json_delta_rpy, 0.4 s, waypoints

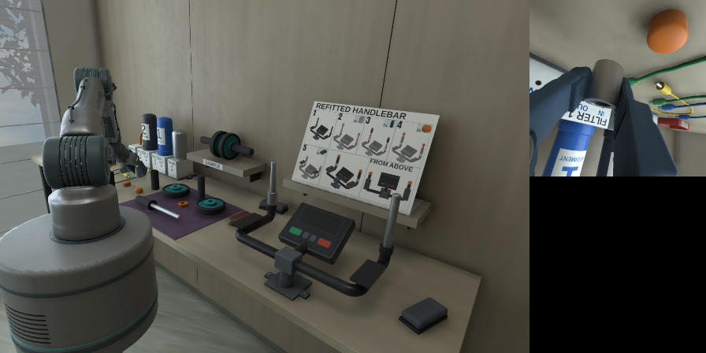R 730 405 62, 68 9 -73, -13 99 0, 33. Base. Camera -540 -624 579, 91 26 -32, 29 -96 4

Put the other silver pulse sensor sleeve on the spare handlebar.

{"arm": {"position": {"x": -87.6, "y": -93.9, "z": 81.8}, "rotation": {"roll": -2.2, "pitch": 5.3, "yaw": -1.8}, "grip": 0.01}}
